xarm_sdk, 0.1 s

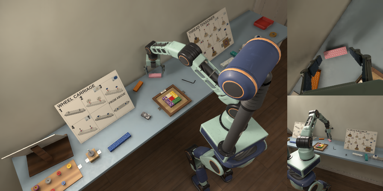R 665 162 53, 16 -9 -98, -49 -87 0, 105. Base. Camera -335 613 1217, 58 -19 -79, -44 -89 -10
arm.set_servo_cartesian([665.3, 161.8, 53.3, 180.0, -10.2, -29.3])
arm.set_gripper_position(645)
base.move(0.0, 0.0, 0.0)

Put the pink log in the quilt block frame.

arm.set_servo_cartesian([665.3, 161.8, 35.3, 180.0, -10.3, -29.3])
base.move(-0.1, 0.0, 0.0)
